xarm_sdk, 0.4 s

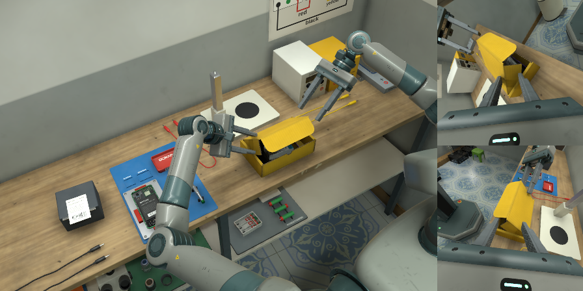R 641 -263 154, -6 72 -69, 99 11 4, 65. L 676 -47 107, -5 -74 -67, -58 56 -58, 47. Base. Camera -54 480 1081, 59 -33 -74, -54 -84 -6
right.set_servo_cartesian([641.1, -262.6, 153.7, 176.8, -46.2, 98.8])
right.set_gripper_position(432)
left.set_servo_cartesian([675.6, -47.4, 106.5, -138.9, -27.6, -156.0])
left.set_gripper_position(310)
base.move(0.0, 0.0, 0.0)

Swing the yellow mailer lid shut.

right.set_servo_cartesian([634.8, -196.0, 157.4, 193.9, -45.4, 77.1])
left.set_servo_cartesian([675.3, -47.4, 106.1, -139.0, -27.6, -156.1])
left.set_gripper_position(309)
base.move(0.0, -0.1, 0.0)
